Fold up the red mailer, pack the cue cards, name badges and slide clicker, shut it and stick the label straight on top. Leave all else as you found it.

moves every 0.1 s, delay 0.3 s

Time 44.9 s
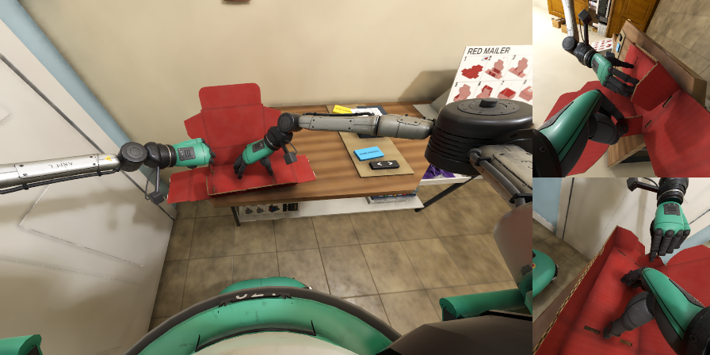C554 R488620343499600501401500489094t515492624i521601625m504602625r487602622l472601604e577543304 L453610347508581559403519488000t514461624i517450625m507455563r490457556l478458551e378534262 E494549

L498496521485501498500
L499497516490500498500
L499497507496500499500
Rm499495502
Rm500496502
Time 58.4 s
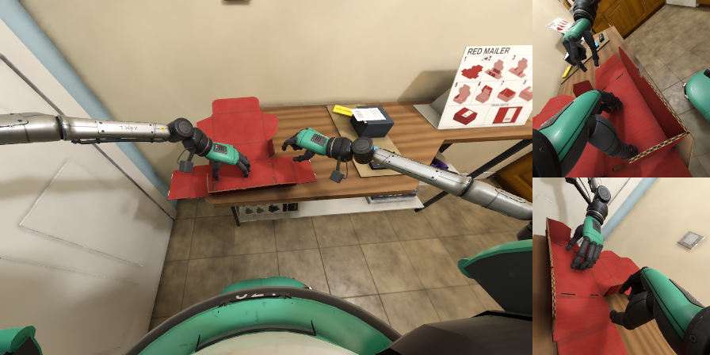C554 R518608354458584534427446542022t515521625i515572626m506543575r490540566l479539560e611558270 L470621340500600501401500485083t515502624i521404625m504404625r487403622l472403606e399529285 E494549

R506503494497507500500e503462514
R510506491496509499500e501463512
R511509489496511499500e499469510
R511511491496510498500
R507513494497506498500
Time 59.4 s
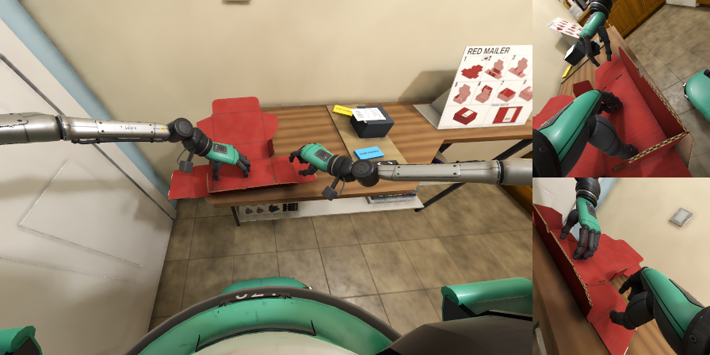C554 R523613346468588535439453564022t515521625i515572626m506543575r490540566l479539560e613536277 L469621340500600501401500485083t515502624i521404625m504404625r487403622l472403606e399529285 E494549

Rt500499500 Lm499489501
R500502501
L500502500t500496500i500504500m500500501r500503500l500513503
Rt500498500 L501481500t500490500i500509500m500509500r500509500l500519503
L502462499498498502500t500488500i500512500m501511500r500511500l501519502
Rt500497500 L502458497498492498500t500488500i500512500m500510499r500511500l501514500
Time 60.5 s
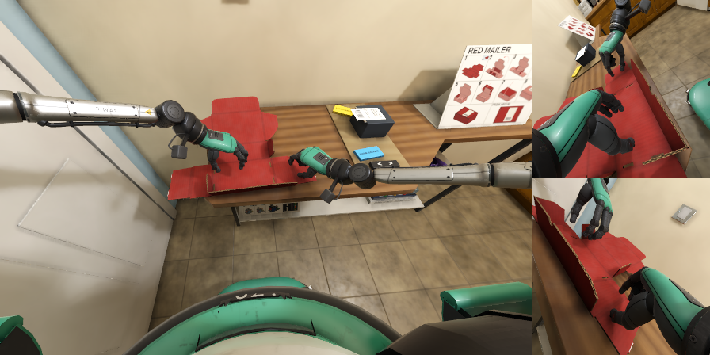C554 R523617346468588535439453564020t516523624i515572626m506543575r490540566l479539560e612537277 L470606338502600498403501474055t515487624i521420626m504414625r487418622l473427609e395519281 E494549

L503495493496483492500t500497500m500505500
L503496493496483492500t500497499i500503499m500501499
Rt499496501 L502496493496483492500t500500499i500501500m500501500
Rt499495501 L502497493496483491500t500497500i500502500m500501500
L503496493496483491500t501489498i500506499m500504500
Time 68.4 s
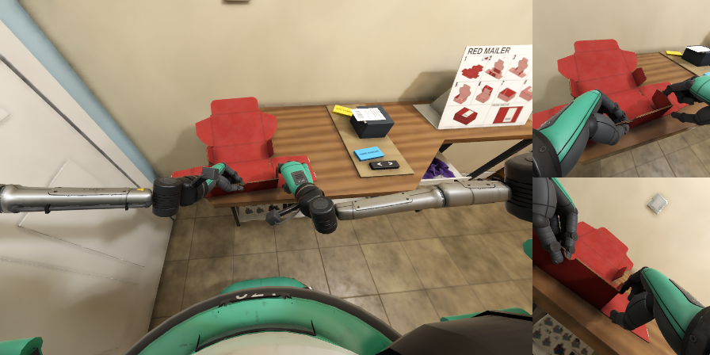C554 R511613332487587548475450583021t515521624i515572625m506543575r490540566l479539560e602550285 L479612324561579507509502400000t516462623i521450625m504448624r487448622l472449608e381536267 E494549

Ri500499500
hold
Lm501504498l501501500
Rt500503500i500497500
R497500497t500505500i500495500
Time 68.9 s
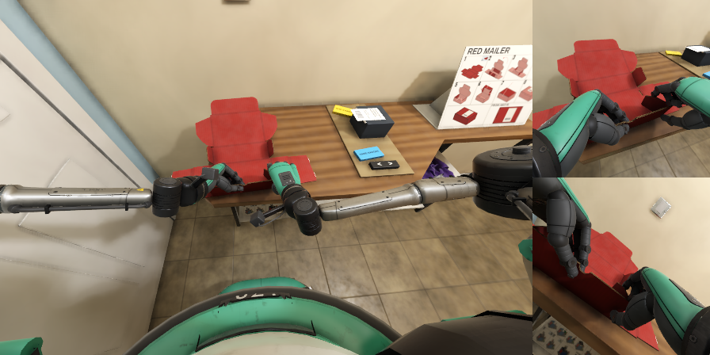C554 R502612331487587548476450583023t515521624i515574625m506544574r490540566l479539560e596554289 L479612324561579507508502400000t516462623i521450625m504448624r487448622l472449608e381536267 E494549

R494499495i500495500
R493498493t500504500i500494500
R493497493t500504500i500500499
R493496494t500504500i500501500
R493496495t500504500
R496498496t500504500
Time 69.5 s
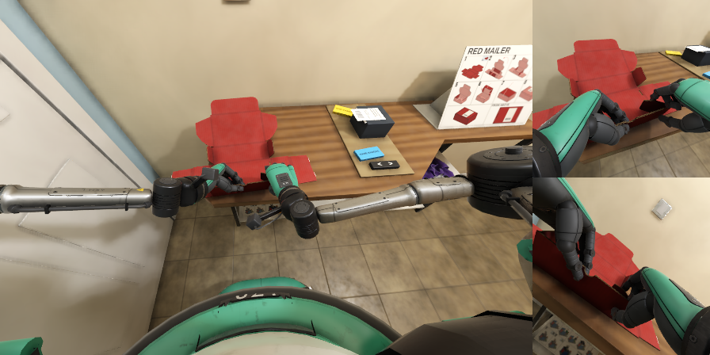C554 R501612329487587548475450583016t515526624i515570626m506543574r490540566l479539560e594554290 L479612324561579507508502400000t516462624i521450625m505448624r487448622l472449609e381536267 E494549

Rt500504500
hold
R500500501t500504500
hold
Rt500503500
Rt500503500
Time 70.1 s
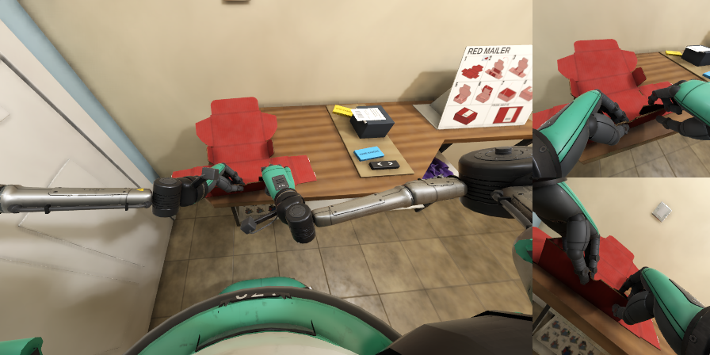C554 R498611327487587548475450583010t515533624i515572626m506543575r490540566l479539560e592556291 L479612324561579507508502400000t516462624i521450625m505448624r487448622l472449609e381536267 E494549

Rt500504500
Rt500491500i500495499
R502499501t500481499i500500499
R505497502t500481499
R510495502t500491500 Lt502471486m500503499l501502500
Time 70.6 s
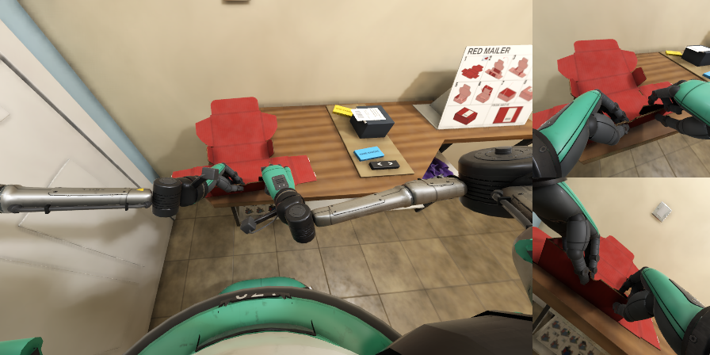C554 R498611327487587548475450583006t515536625i515572626m506543575r490540566l479539560e592556291 L479612324561579507508502400000t516462623i521450625m505448624r487448622l472449609e381536267 E494549

R513493502t500499500
R515493503t500502500
R515493504e514488493
R514493504e514488493
R513492504
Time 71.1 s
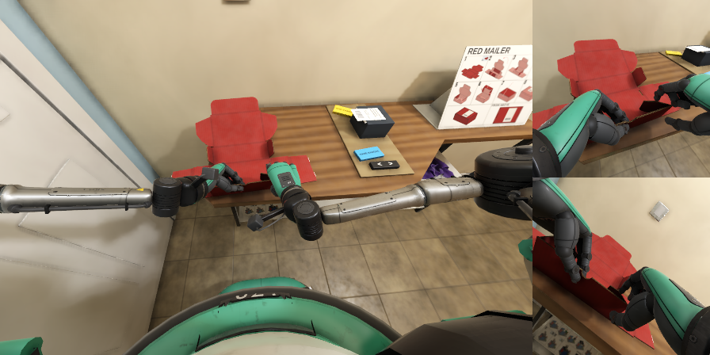C554 R502608328487587548475450583023t515520624i515573625m506543575r490540566l479539560e596553289 L479612324561579507508502400000t516462623i521450625m505448624r487448622l473450609e381536267 E494549

R511494508
R507496512499500501500e510504488
R504497514e511524476
R506499513e511535468
R507500510e507533469
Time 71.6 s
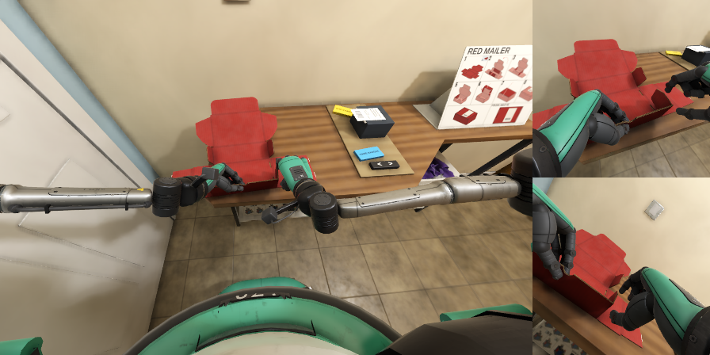C554 R509605331487587548475450583022t515521624i515572625m506543575r490540566l479539560e603548285 L479612324561579507508502400000t516462623i521450625m505448625r487448622l473450609e381536267 E494549

R505500506e503521480
Re501508491
hold
Lt501472487l501503499
hold
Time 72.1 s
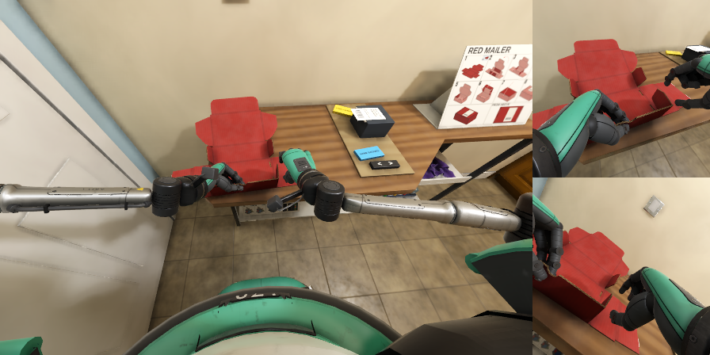C554 R511604335486587547476451584022t515521624i515572625m506543575r490540566l479539560e607561273 L479611324561579507508502400000t516462623i521450625m505448624r487448622l473450609e381536267 E494549

hold
R503490520506499499500
R504479539511498500500
R499476543510497506500
R492479536506496513500
R487483527503495517500
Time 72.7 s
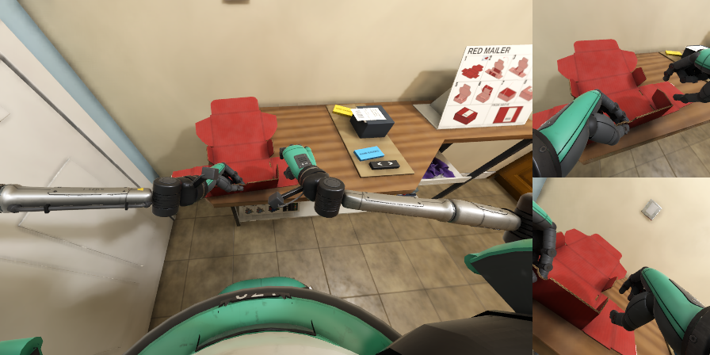C554 R512601341486584552475446580022t515521624i515572625m506543575r490540566l479539560e607561273 L479611324561579507508503400000t516462624i521450625m505448624r487448622l473450609e381536267 E494549

R485485521500495519500
R485487517498494519500
R486488515497494519500
R487489514496494518500
R488489513495493518500
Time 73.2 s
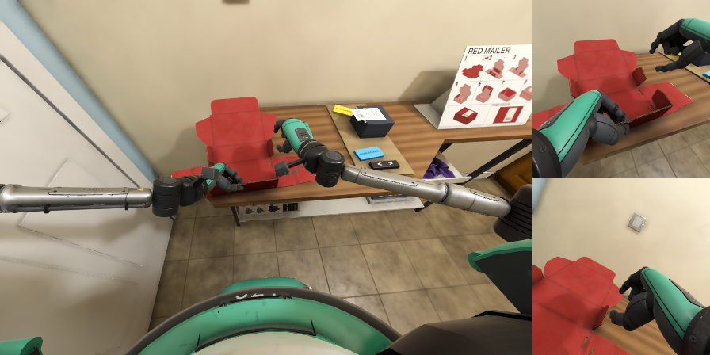C554 R506592355465575556483436575022t515521624i515572625m506543575r490540566l479539560e605560275 L479611324561579507508503400000t516462624i521450625m505448624r487448622l473450609e381536267 E494549

R489488513495493518500
R490488512494493517500e495503504
R492489510492492516500e496497507 Lm500502500l501503499
R493490510491492516500e497495508
R495491509490492515500e497496507
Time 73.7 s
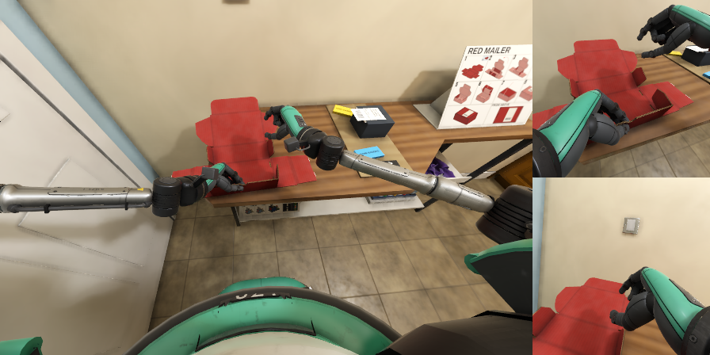C554 R498584363433561543495439579022t515521624i515572625m506543575r490540566l479539560e602563276 L479611324561579507508503400000t516462624i521450625m505448624r487448622l473450609e381536267 E494549

R496492508489492514500e496497507
R497492508488491513500e496497506
R498493507488491513500e496498506
R500494506487492512500e496499505
R501497505485493511500e496500504
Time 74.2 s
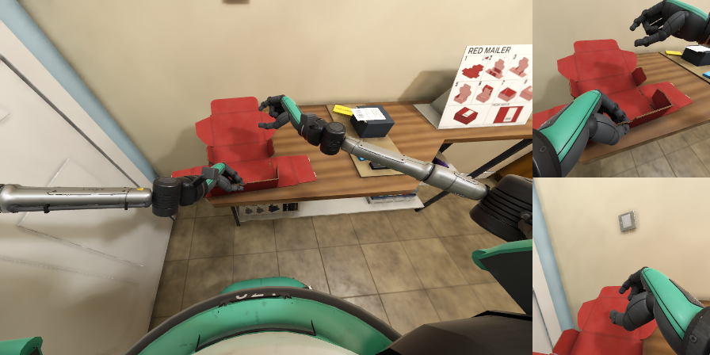C554 R494579366414546522498453588022t515521624i515572625m506543575r490540566l479539560e600562280 L479611324561579507508503400000t516462624i521450625m505448625r487448622l472451609e381536267 E494549

R503495506484493510500e496499504
R504498505484492509500
R505499504483493508500
R505500503483494507500e496501503
R506501504482494506500e495504502
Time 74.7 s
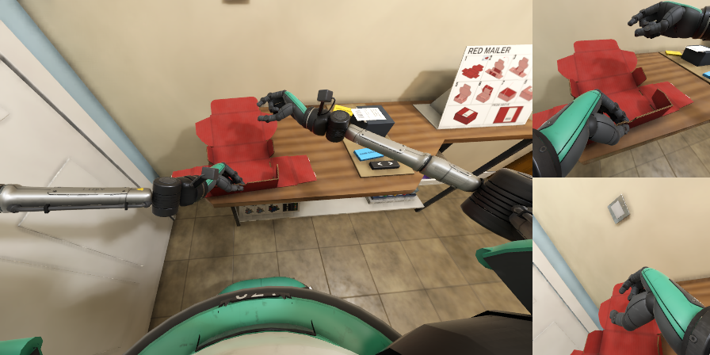C554 R494575368405530499492476597022t515521624i515572625m506543575r490540566l479539560e598561283 L479611324561579507508503400000t516462624i521450625m505448625r487448622l472451609e381536267 E494549

R507503503482494506500e494504503
R508502503482495505500e496499504
R508502503482495504500e498495505
R509504502481495504500
R509505502481496503500
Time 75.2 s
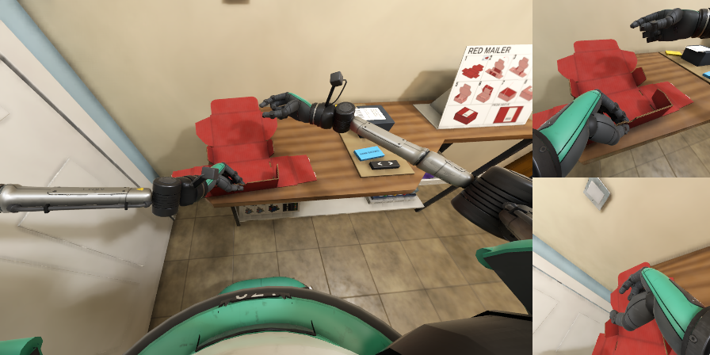C554 R497575369403515481481505598022t515521624i515572625m506543575r490540566l479539560e596562285 L479611324561579507508503400000t516462624i521450625m505448625r487448622l472451609e381536267 E494549

R510504502481496502500e497497504
R510505501481496502500
R510506500480497502500
R510506500480497501500
R511506500481497500500 Lt501472487m500503498r500502499l502503498
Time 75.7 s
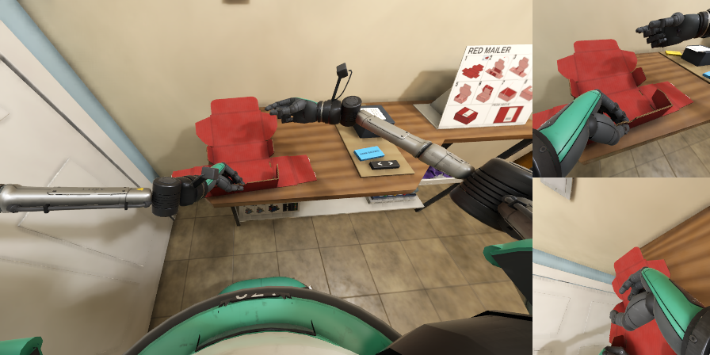C554 R501576369404502471473534590022t515521624i515572625m506543575r490540566l479539560e595560287 L479611324561579507508503400000t516462624i521450625m505448625r487448622l472451609e381536267 E494549

R511507499481497500500
R511507499481498500500
R510507499481498500500
R511507498480498499500
R511507497480498499500
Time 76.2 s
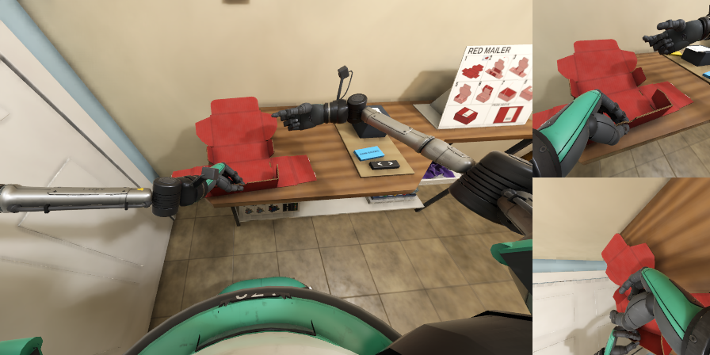C554 R507580369406488468468565569022t515521624i515572625m506543575r490540566l479539560e594558289 L479611324561579507508503400000t516462624i521450625m505448625r487448622l473451609e381536267 E494549

R511508497481499498500
R510508497482499498500
R507504499488499499500
hold
hold
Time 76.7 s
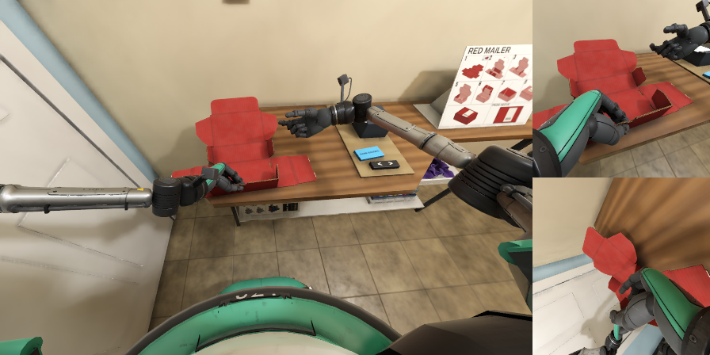C554 R513583367407479471468585541022t515521624i515572625m506543575r490540566l479539560e593556291 L479611324561579507508503400000t516462624i521450625m505448625r487448621l473451609e381536267 E494549

hold
Rt500499501i500504501
Rt499486502i500519499m499503510r500499505l500500501
Rt499465497i500536494m498527534r498509529l501500515
Rt500452486i501547484m498565538r495543547l497520540
Rt500458482i503538483m499579521r494581535l492562539
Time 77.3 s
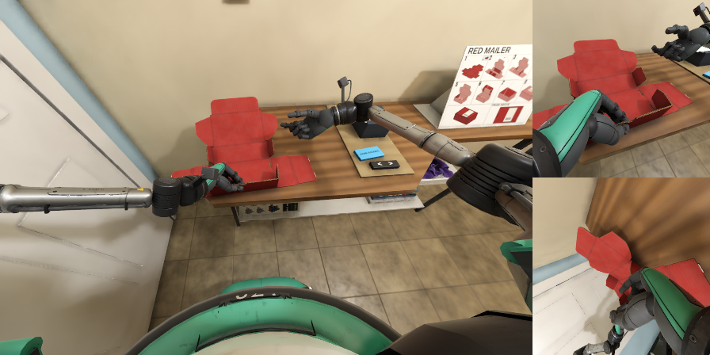C554 R514584367407477472468588535024t515520625i515575625m506543575r490540566l479539560e592556291 L479611324561579507508503400000t516462624i521450625m505448625r487448621l473451609e381536267 E494549

Rt499476485i505522488m500558501r498574513l489583508
Rt500491492i503509494r502545494l494562488
Rt501497496i503503498m500511495r503516493l499527483
Rr502510494l501508492
R498507502l500505494 L501504501498499500500
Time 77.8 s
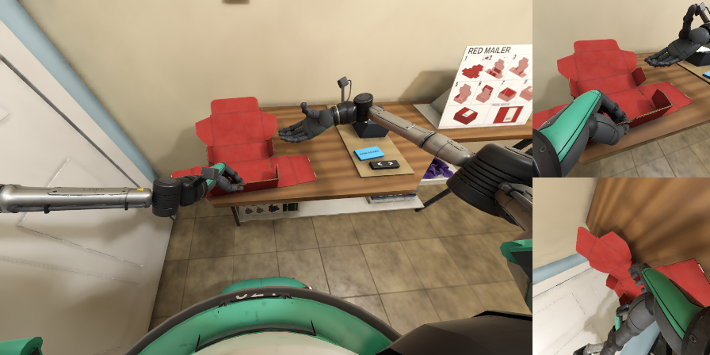C554 R514584367407477472468588535096t514466609i519628608m504623611r485617612l470608598e592556291 L479611324561579507508502400000t516462624i521450625m505448625r487448621l473451609e381536267 E494549

R494518506501499500500m500501500l499504495 L501503503495499500500t500473488i498519490m500502499l501503499
R491527510 L501503504493499499500
R490530512 L502503505492498499500
R491526509 L502502503493498499500
R492517505
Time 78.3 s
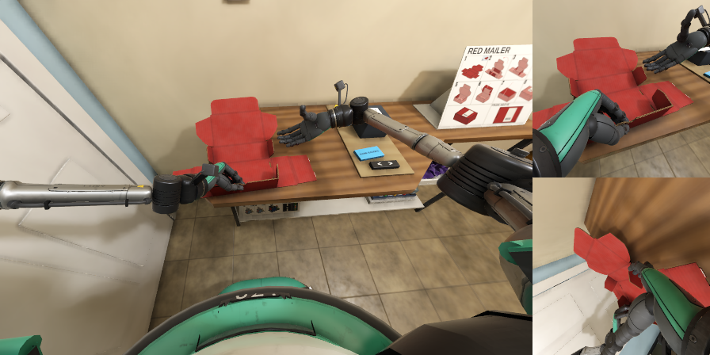C554 R512588369407477471468588535096t516464606i521630607m504631608r488630605l469625584e589557293 L479611325561579504509499400000t515462624i521450625m504448625r487448622l472450609e382535267 E494549

R495510504 L501503500
R495508503 L501503500
R492506501
R487504499
R482503498
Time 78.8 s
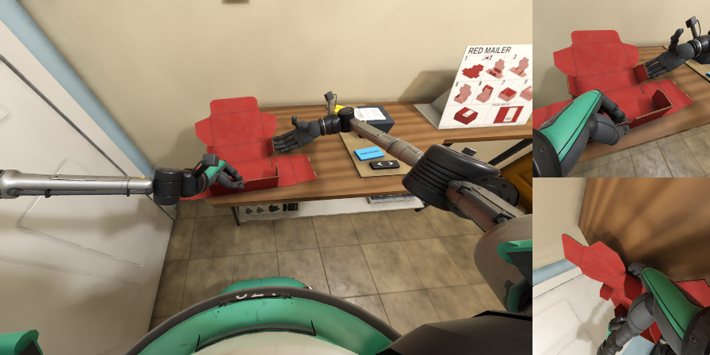C554 R509598372407477471468588535096t516464606i521630607m504631608r488630605l469625583e577561297 L479611325562578500510492401000t515462624i520451625m504448625r487448621l472450609e383532269 E494549

R480502497
R486502495504497499500
R494502492510493499500l499502497
R501502489514490498500
R503502488516489498500
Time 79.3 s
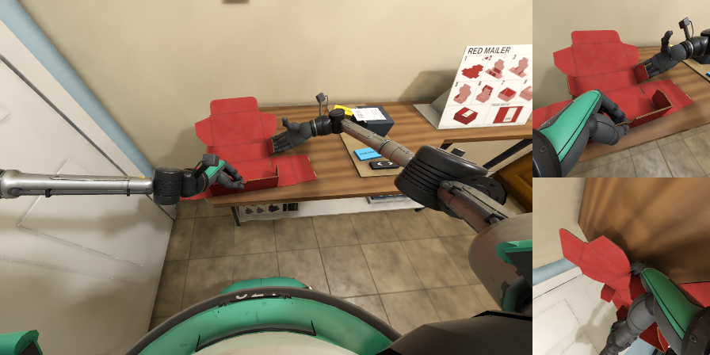C554 R501599372407478470468588536096t516464606i521630607m504631608r488630605l470623586e574562298 L479611325562578500510492401000t515462624i520451625m504448625r487448621l472450609e383533269 E494549

R504501488516489498500i500499501l499504496
R504501488516489498500
R504502489515490498500
R504502490514491499500i500498501l498504494
R504502490513493500500
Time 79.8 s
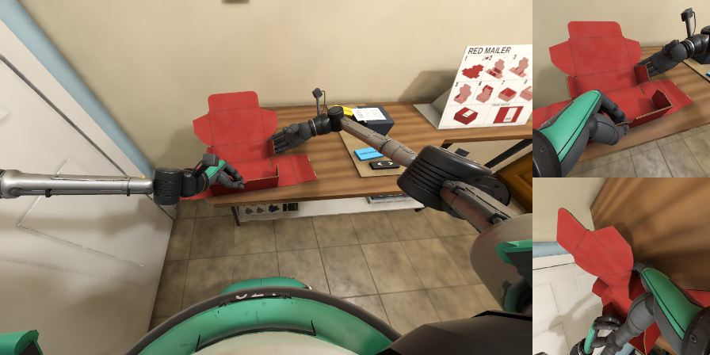C554 R501600366412490453464579550096t516464606i521631606m504631608r488630605l470623586e575562297 L479611325562578500510492401000t515462624i520451625m504448625r487448621l472450609e383533269 E494549

R503502491513493501500
R503502491512493501500l498504494e508499497 Lt502472487i499519490r500501500l502504498
R502502490512493500500l498504494e509498497
R502502490513494499500l500500499e511499495
R502503490514495498500l501498502e514500492
